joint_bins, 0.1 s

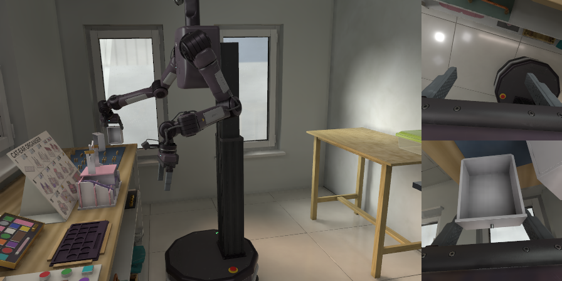R joints 30 37 -21 52 -11 -85 -67, 520 -586 895, -17 -64 -75, 97 -25 0, 89. L joints -31 -8 43 116 -61 -68 30, 245 369 832, 17 3 -99, 17 -99 0, 110. Torso joints 851. Base. Camera 272 1511 1251, -18 -96 -22, -98 19 -3

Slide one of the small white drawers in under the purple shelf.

127 129 130 132 127 125 128 183 128 128 128 128 128 128 128 255 128 128 128 128
